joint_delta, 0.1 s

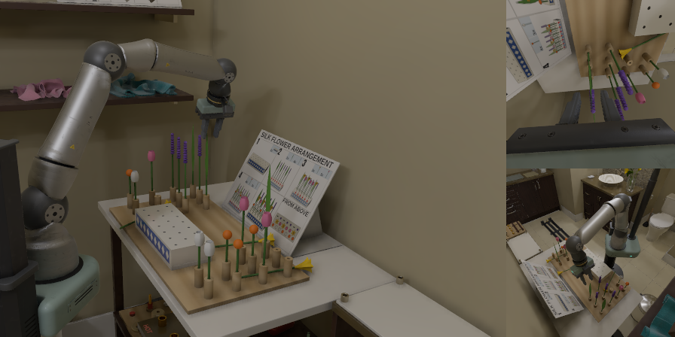R joints 26 24 -12 79 27 76 -86, 551 -246 278, 27 26 -93, -69 72 0, 32. Torso joints 490. Camera -920 -733 670, 93 21 -31, 24 -97 4

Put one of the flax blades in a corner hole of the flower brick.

R492514509535508450488500
